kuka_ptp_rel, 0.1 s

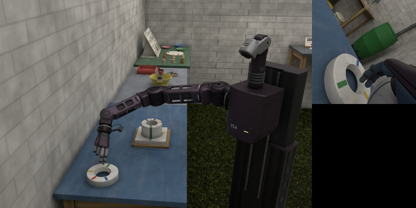R joints 75 61 -89 53 143 -53 -97, 580 -387 57, 33 5 -94, 47 86 21, 44, tips 12 11 104, 20 68 105, 5 68 105, -8 34 55, -18 33 50. Torso joints 629. Base. Camera 1119 656 807, -58 -72 -39, -78 63 0

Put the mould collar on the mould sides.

PTP_REL {A1 -0.23, A2 -0.09, A3 0.19, A4 -0.17, A5 -0.01, A6 -0.02, A7 -0.13}
GRIP(43.8)
SET_torso({t1 1.0})
